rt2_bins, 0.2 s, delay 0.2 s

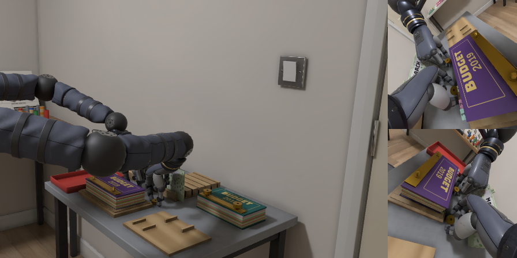R 597 -123 14, 0 0 -100, -5 100 0, 17, tips 15 25 124, 15 69 125, 6 44 67, -10 41 60, -22 40 54. L 574 -7 15, 0 0 -100, -33 94 0, 16, tips 15 -25 124, 15 -70 125, 7 -44 68, -10 -42 61, -22 -40 54. Base. Camera 104 -1150 482, 50 84 -21, 86 -51 4

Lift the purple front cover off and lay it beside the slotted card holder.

0 126 127 158 130 129 121 207 128 127 128 128 128 128 128 128 132 128 127 130 129 126 131 126 129 158 127 130 135 209 128 129 128 128 128 128 128 128 132 128 128 129 129 129 130 128 128 128
